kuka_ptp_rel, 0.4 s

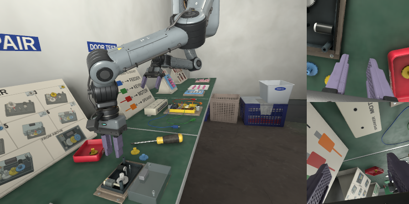R joints -24 4 -33 128 -18 -70 -8, 291 49 160, 35 51 -79, -82 58 0, 94. L joints 28 53 -30 57 -73 -28 -46, 435 555 34, 0 0 -100, 90 -44 0, 32. Torso joints 513. Base. Camera 309 1042 320, -3 -97 -25, -100 5 -7

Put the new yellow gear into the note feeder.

R: PTP_REL {A1 -0.08, A2 0.07, A3 -0.01, A4 0.05, A5 0.02, A6 0.02, A7 0.01}
L: PTP_REL {A1 -5.13, A2 3.67, A3 2.56, A4 9.96, A5 -2.63, A6 0.83, A7 6.86}
